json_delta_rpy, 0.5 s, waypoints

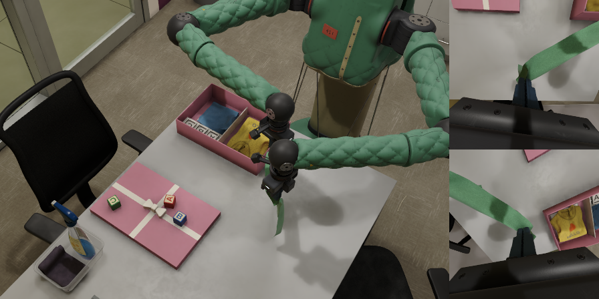R 747 56 1035, 2 0 -100, -21 -98 -1, 1. L 892 153 1037, -1 -1 -100, -98 20 1, 2. Base. Camera 1670 474 2324, -51 -34 -79, -56 83 1

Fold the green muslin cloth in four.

{"right": {"position": {"x": -71.5, "y": 9.2, "z": 6.0}, "rotation": {"roll": 0.2, "pitch": 1.1, "yaw": -17.1}, "grip": 0.00}, "left": {"position": {"x": -49.3, "y": -38.0, "z": 5.9}, "rotation": {"roll": 0.7, "pitch": -0.9, "yaw": -18.3}, "grip": 0.00}, "base": {"forward": 0.0, "left": 0.2, "turn_left": 0.0}}
